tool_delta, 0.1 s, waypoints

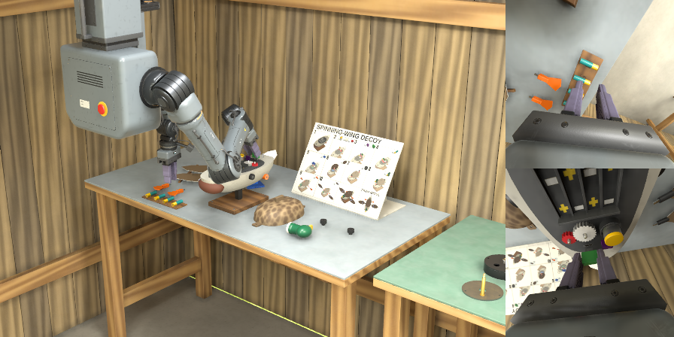R -7 949 2850, 37 84 41, -74 0 67, 29. L -329 1027 2781, 0 100 0, -45 0 -89, 27. Base. Camera 1941, 0 34 94, 100 1 0

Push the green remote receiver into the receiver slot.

R503499502500500500471 L500500500499501501500 B500500500
